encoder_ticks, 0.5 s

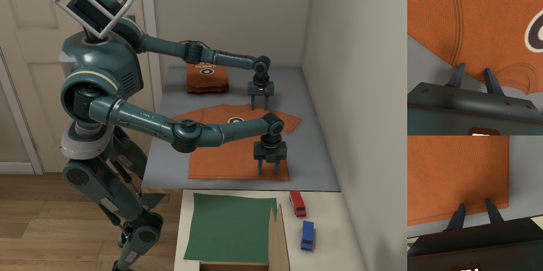R joints 74 15 -79 43 -106 82 -63, 618 -172 821, 1 0 -100, 100 1 1, 45. L joints 65 21 -57 45 58 -88 -73, 615 252 814, 0 -1 -100, -100 0 0, 45. Torso joints 377. Base. Camera 449 -1235 1799, -4 79 -61, 100 4 -2
2887,2223,1147,2543,844,2985,1332,45,2792,2289,1395,2554,2710,1042,1219,45,377,0,0,2048

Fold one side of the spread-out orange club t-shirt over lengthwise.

2882,2218,1146,2531,843,2978,1327,45,2790,2286,1394,2546,2709,1049,1216,45,377,0,0,2048
